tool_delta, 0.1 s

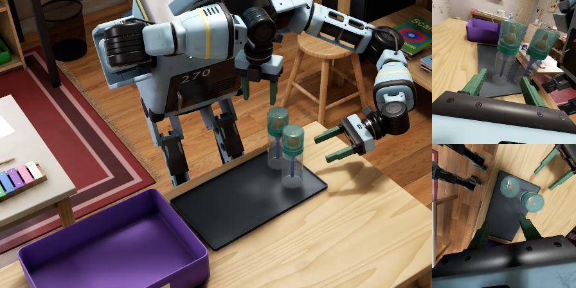R 56 1006 1374, 1 100 1, 93 0 -38, 60. L 227 1175 1358, -93 25 -25, -26 0 97, 73. Base. Camera 1277, -4 64 76, 100 6 0

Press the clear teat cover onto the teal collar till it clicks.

done
